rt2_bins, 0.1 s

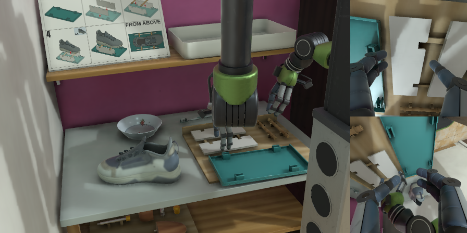R 394 -35 947, -7 44 -90, -97 17 16, 30, tips 0 -24 145, 12 23 147, -12 23 147. L 490 106 809, -1 0 -100, 100 -1 -1, 80, tips 0 49 146, 12 -48 147, -12 -48 147. Base. Camera -628 509 1458, 89 -19 -42, -23 -97 -5

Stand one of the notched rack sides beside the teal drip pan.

0 128 128 128 128 128 128 195 128 128 128 128 128 128 128 128 128 128 128 126 128 128 130 93 128 128 128 128 128 128 128 128 128 128 128 128
